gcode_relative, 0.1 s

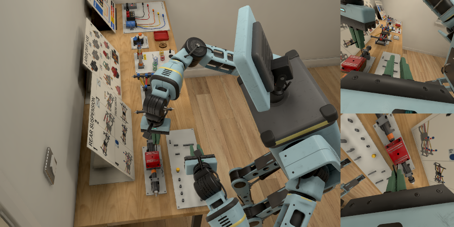R 563 -28 149, 1 0 -100, 97 -23 1, 2. L 419 57 188, 1 -96 -28, -100 -1 -1, 16. Base. Camera 604 755 1147, -8 -68 -73, -99 12 0

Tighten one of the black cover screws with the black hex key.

T1 G91 G1 X-0.2 Y-0.1 Z1.3 A0.0 B0.0 C0.0 S0.0
